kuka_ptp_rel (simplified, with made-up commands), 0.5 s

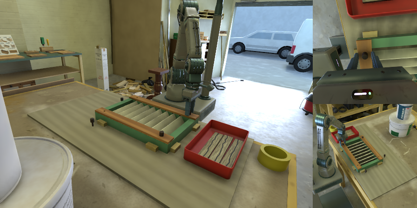R joints -39 9 0 129 0 41 -51, 337 226 82, 0 0 -100, 100 0 0, 38. Torso joints 503. Base. Camera 1097 546 463, -76 -52 -40, -58 81 4

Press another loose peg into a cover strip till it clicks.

PTP_REL {A1 4.20, A2 -2.91, A3 -2.11, A4 -3.21, A5 0.29, A6 6.12, A7 -6.49}
